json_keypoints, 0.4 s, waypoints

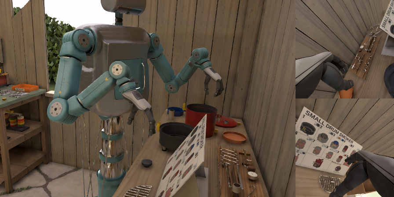R 391 -205 1055, 0 0 -100, 100 0 0, 96, tips 15 -12 123, 21 106 124, 4 106 125. L 409 337 1102, 0 0 -100, -100 0 0, 32, tips 15 -22 124, 21 -69 126, 4 -70 125. Base. Camera 937 -829 1401, -62 74 -27, 76 65 6
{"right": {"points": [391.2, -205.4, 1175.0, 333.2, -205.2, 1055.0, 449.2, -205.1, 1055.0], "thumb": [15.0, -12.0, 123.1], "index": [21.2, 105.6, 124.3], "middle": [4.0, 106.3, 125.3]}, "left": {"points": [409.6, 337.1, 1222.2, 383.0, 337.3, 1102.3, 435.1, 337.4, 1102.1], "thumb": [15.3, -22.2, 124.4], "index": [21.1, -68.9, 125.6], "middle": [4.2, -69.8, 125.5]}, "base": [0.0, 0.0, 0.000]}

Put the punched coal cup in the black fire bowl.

{"right": {"points": [391.5, -205.2, 1175.2, 333.5, -205.2, 1055.2, 449.5, -205.1, 1055.2]}, "left": {"points": [380.4, 436.6, 1232.0, 353.9, 436.6, 1113.2, 394.2, 441.8, 1111.2], "thumb": [15.3, -29.3, 123.4], "index": [21.0, -62.1, 124.5], "middle": [4.2, -65.1, 125.4]}, "base": [-0.3, 0.7, 0.000]}
